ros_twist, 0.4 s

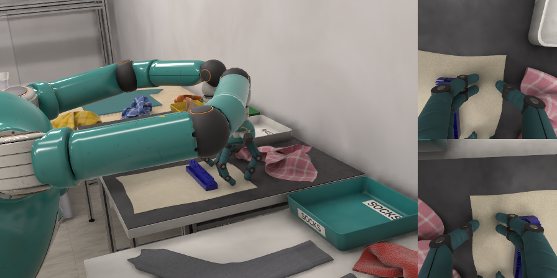R 576 -68 20, -3 0 -100, -100 1 3, 28, tips 0 -23 145, 12 22 147, -12 22 146. L 580 83 20, -3 0 -100, 100 -1 -3, 28, tips 0 23 146, 12 -22 147, -12 -22 147. Base. Camera 114 -1171 498, 32 90 -30, 93 -36 -8

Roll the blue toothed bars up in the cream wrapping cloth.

right_twist: {linear: {x: 0.000, y: -0.001, z: -0.013}, angular: {x: 0.00, y: 0.00, z: 0.00}}
right_gripper: {position: 0.028}
right_thumb: {thumb_x: 0.000, thumb_y: 0.000, thumb_z: 0.000}
right_index: {index_x: 0.000, index_y: 0.000, index_z: 0.000}
right_middle: {middle_x: 0.000, middle_y: 0.000, middle_z: 0.000}
left_twist: {linear: {x: -0.002, y: 0.001, z: -0.014}, angular: {x: 0.00, y: 0.00, z: 0.00}}
left_gripper: {position: 0.028}
left_thumb: {thumb_x: 0.000, thumb_y: 0.000, thumb_z: 0.000}
left_index: {index_x: 0.000, index_y: 0.000, index_z: 0.000}
left_middle: {middle_x: 0.000, middle_y: 0.000, middle_z: 0.000}
cmd_vel: {linear: {x: 0.000, y: 0.000}, angular: {z: 0.000}}
